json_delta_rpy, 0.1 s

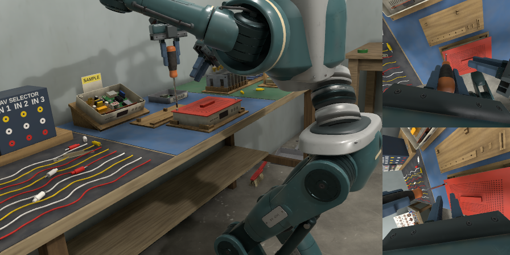R 388 -11 146, 17 65 -74, -1 -75 -66, 19. L 415 74 210, -2 0 -100, -51 -86 1, 29. Base. Camera -387 975 376, 61 -73 -31, -79 -61 -8

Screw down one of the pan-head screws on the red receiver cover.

{"left": {"position": {"x": -0.1, "y": 0.9, "z": -0.3}, "rotation": {"roll": 0.2, "pitch": 0.0, "yaw": 12.9}, "grip": 0.00}}
